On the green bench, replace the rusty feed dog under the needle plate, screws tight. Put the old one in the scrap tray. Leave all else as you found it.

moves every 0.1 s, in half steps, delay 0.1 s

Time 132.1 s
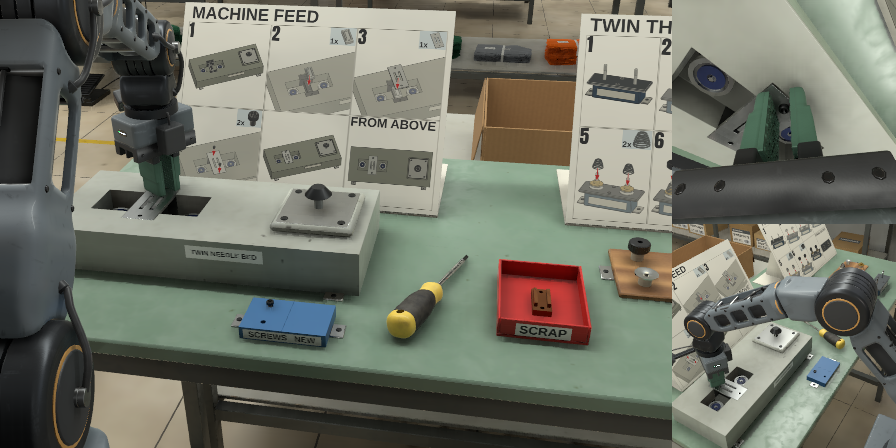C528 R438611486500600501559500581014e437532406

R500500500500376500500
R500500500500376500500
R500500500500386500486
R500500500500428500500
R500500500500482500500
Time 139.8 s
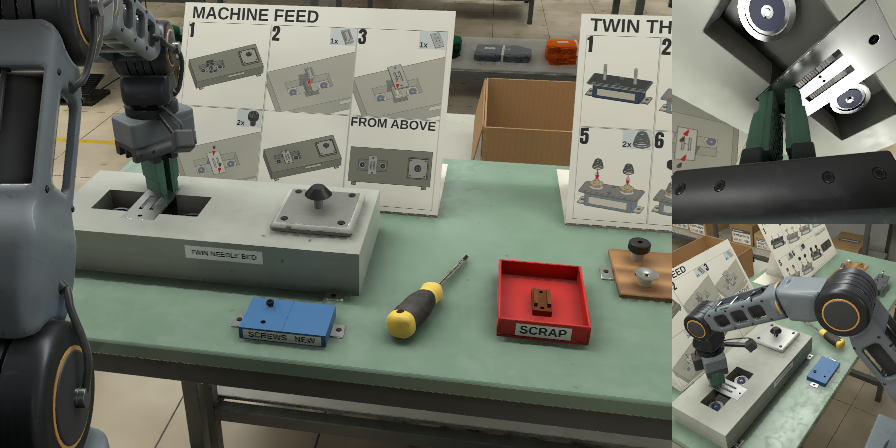C528 R438611485500600500427500432007e437532406

R500500500500404500500
R500498500500382500500
R500498500498378501500
R500500500498376501500
R500500500501376502500
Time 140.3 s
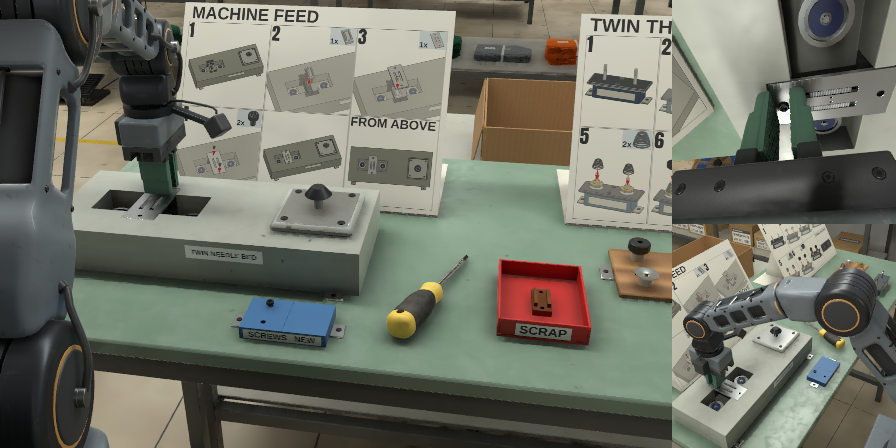C528 R438611485500600500495500400013e437532406

R500500500501376502500
R500498500500378500500
R500500500500378500500
R500500500500386500487
R502500499500428500500
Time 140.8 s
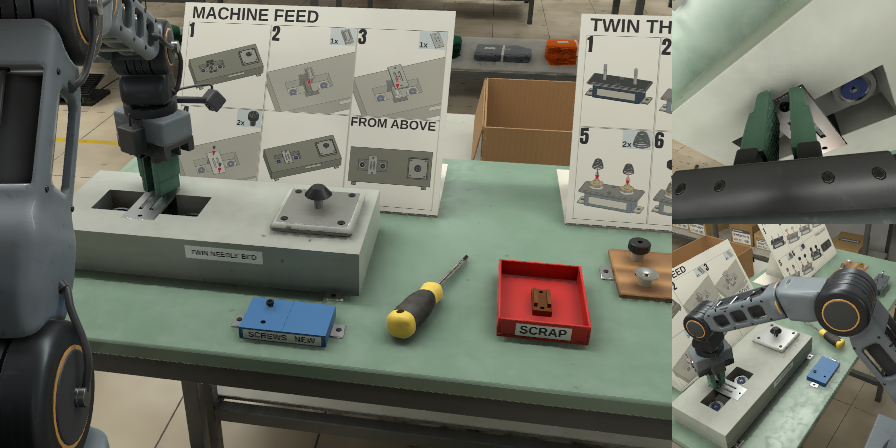C528 R438611486500600500587500451013e437532406

R500500500500482500500
R500500500500548500500
R500500500500596500500
R500500500499618498500
R500500500500622500500
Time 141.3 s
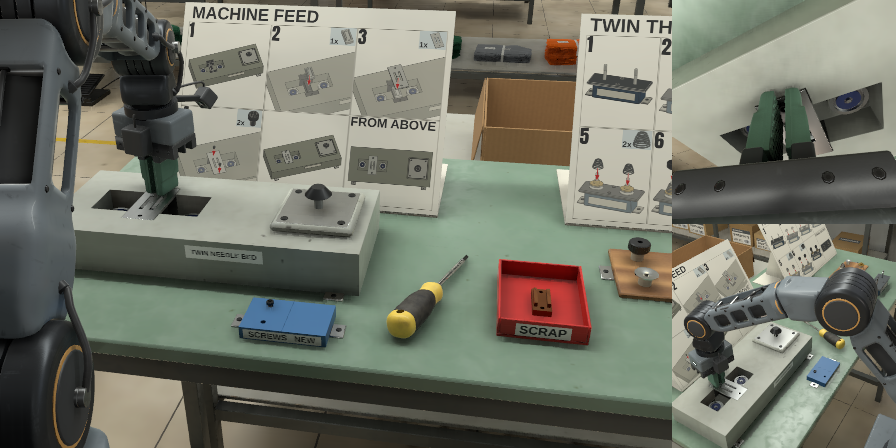C528 R438611485500600500586500449007e437532406

R500500500500622500500
R500500500500622500500
R500500500500624500500
R500500500500622500500
R500500500500624500500
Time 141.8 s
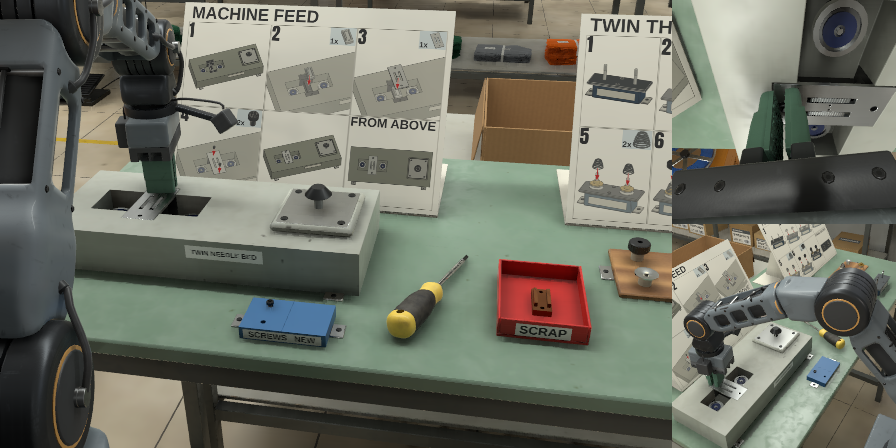C528 R438611485500600500493500400007e437532406

R500500500499616498510
R500500500500576500506
R500500500500530500500
hold
hold
